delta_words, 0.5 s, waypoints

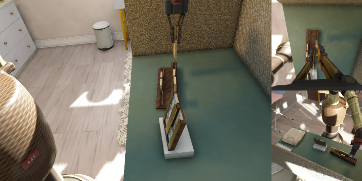R 127 421 839, -1 100 0, 100 1 2, 7. Camera 632, -8 64 77, 99 12 0

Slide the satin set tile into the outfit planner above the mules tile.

R up 42 near 94 tipaway 1 ccw 44 tipleft 4 close 7
